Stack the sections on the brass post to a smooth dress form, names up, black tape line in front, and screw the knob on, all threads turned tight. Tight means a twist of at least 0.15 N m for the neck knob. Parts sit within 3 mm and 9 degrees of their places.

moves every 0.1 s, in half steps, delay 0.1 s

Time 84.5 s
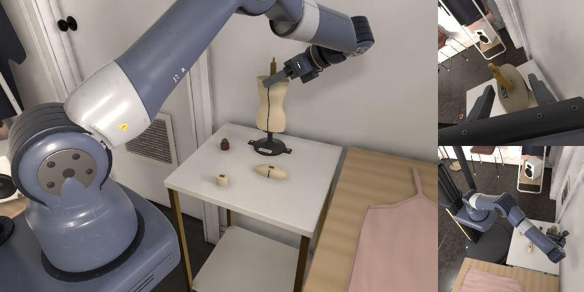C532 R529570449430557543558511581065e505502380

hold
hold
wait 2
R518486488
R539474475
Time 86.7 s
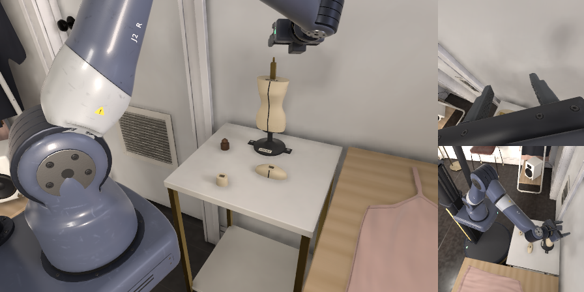C532 R537546457492543590599509504063e482473365

R439494501497538505500
R441494497494536505500
R448498494494536505500
R454502488491536505500
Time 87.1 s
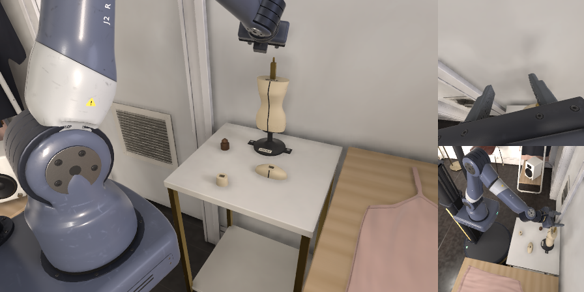C532 R523545458516545588596513476062e466464361

R466510484488536507500
R475516479488536507500
R485522476487534506500
R490528475485534507500
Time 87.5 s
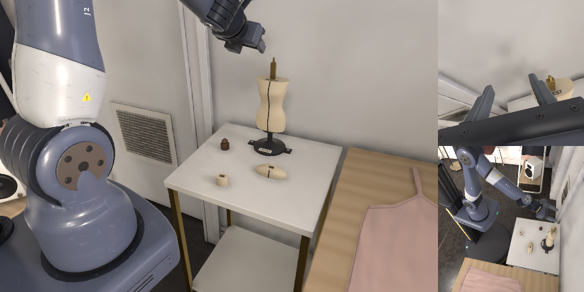C532 R515546455537553577585515449062e455461357

R495534475485534507500
R497538474487536506500
R500542472488536505500
R501546470488536505500
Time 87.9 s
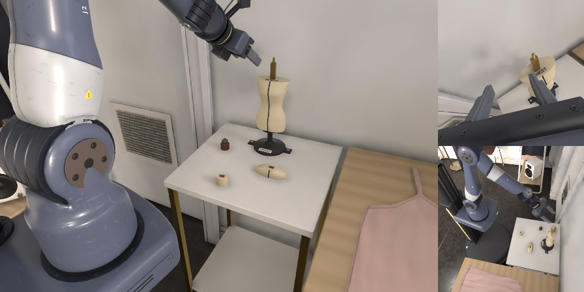C532 R514555449553563556565512425062e452461360

R503550469490536503500
R503556469491536502500
R503560466493536501500
R502558467494536499500
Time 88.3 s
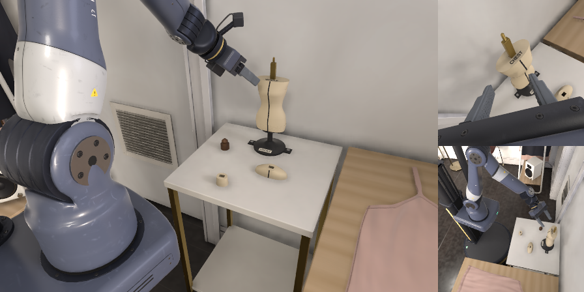C532 R514567442565568535541507409062e454465370

R503560466494538499500
R505562465494538499500
R508562465495538497500
R510560465496538495500
